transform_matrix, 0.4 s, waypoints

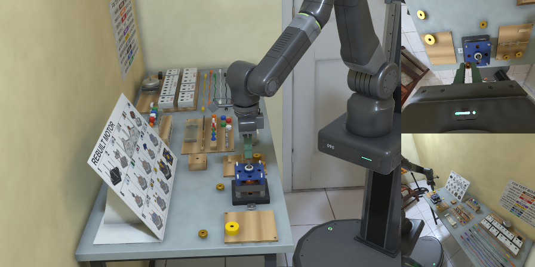R 538 -114 167, 0 0 -100, -72 -69 0, 14. Base. Camera 1355 616 826, -58 -66 -47, -71 70 -9
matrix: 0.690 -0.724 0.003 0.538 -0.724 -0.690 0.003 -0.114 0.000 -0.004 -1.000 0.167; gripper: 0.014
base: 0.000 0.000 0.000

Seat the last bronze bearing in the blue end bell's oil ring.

matrix: 0.689 -0.725 -0.001 0.514 -0.725 -0.689 0.000 -0.134 -0.001 0.001 -1.000 0.174; gripper: 0.008
